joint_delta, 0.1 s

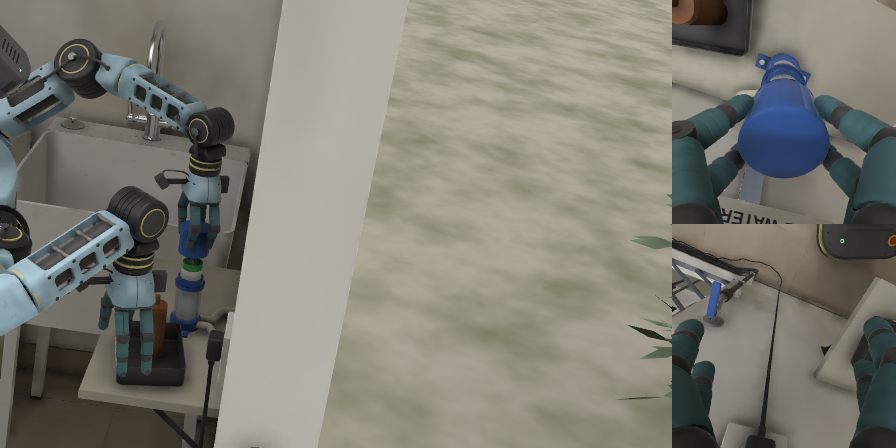R joints 83 115 -50 133 -63 112 115, 242 -403 1046, 0 0 -100, 0 100 0, 112, tips 19 -66 131, 19 66 131, -19 66 131, -19 -66 131. L joints 134 -2 -120 71 -38 82 145, 461 -44 1047, 0 0 -100, 4 100 0, 41, tips 19 29 130, 19 -29 131, -19 -29 131, -19 28 131. Torso joints 623. Base. Camera -143 -1748 1913, 43 81 -40, 90 -39 17

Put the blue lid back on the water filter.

Rt500500500i500500500m500500500r500500500 L498501498505498494501485t500487497i500521494m500520494r500480494 B500500500
